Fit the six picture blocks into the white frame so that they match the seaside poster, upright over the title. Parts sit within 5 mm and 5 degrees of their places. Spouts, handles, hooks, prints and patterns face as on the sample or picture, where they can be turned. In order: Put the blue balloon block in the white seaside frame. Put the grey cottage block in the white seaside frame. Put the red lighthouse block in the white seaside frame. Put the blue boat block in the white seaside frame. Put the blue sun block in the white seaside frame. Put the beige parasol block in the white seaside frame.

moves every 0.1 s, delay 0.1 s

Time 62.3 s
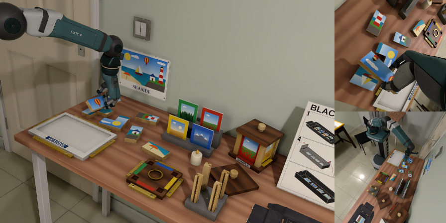C529 R448646518446578531559561447027t514517624i515574625m506545563e394560457

R494502484488527505500
R493502484487526505500
R493502484487526504500
R493502484486526503500
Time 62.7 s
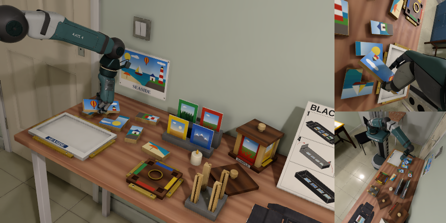C529 R445647510455581537523551417027t514517624i515574625m506545563e395562456

R492503484485526502500
R492504485484525502500
R493504486483524501500
R494504486482524501500
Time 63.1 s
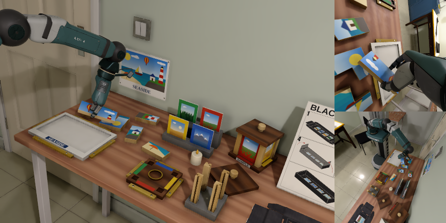C529 R443648503467588533487531406027t514517624i515574625m506545563e396564457

R493506486481523500500
R493507487482521499500
R494509489484518499500
R496511493489511499500
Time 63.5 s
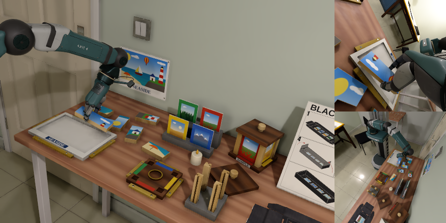C529 R441651497476595518457506410027t514517624i515574625m506545563e398571458

R498512497495505499500
R499508499
hold
R500500500500500500500
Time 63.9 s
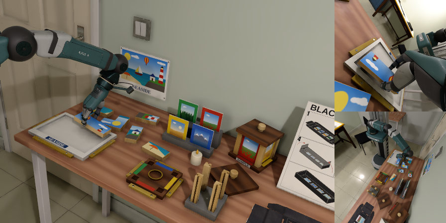C529 R440655495479597513450500413027t514517624i515574625m506545563e399576459

hold
hold
R499499498499500502500
R498500497498500503500
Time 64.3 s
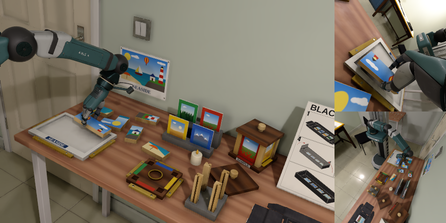C529 R440655495478597513450500414027t514517624i515574625m506545563e399576459

R498507498
R499513500t502514498
R499514500
R500510500
